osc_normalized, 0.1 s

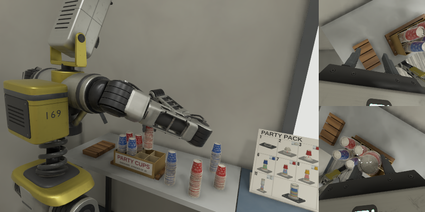R 432 -84 210, 26 31 -92, 77 -64 0, 48. L 417 227 198, 34 -23 -91, -57 -82 0, 63. Base. Camera -374 -617 555, 84 50 -22, 52 -85 7

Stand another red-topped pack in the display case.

[0.000, -0.002, -0.044, 0.000, 0.014, 0.013, 0.19, 0.000, 0.000, 0.000, 0.000, 0.000, 0.000, -0.15, 0.000, 0.000, 0.000]
